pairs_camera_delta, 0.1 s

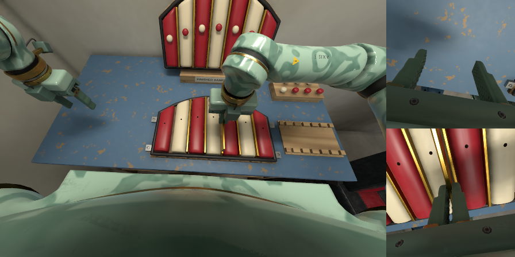R 98 -29 415, 1 40 91, 100 6 -3, 6. L -364 -77 412, 0 40 91, 100 5 -2, 68. Base. Head 3 66. Camera 471, 0 -41 -91

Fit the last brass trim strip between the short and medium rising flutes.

R: position x=-62 y=-4 z=+2 rotation rx=+0.2 ry=-0.4 rz=+0.1 grip=-6 | L: position x=+0 y=+0 z=+0 rotation rx=+0.0 ry=+0.1 rz=+0.0 | base forward=+0 left=+0 turn_left=+0.0
